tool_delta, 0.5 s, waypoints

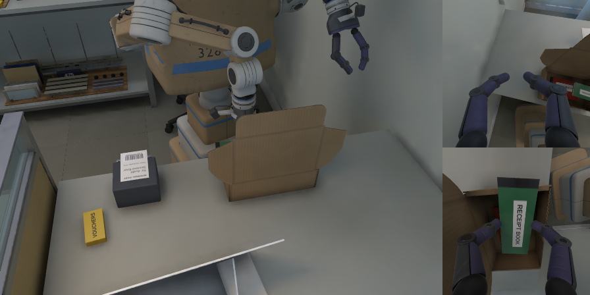R 43 717 791, -1 100 1, -9 -1 100, 52, tips 0 -34 146, 0 34 146. L 342 528 889, 29 76 -58, -90 0 -44, 24, tips 0 21 146, 0 -20 147. Base. Camera 832, -1 67 74, 100 2 0

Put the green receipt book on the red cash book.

R457487564501499488485t500517497i500476494 L500500500500500500499t500500500i500500500 B500500500
